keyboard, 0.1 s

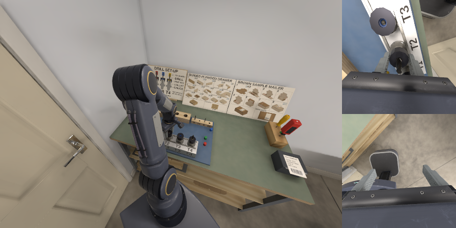R 503 401 -56, 0 100 0, 59 0 -80, 110. L -13 624 446, 0 100 0, -69 0 -72, 43. Base. Head 54 45. Camera 1598, 0 71 71, 100 0 0

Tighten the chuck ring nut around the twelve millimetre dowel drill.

L> z15
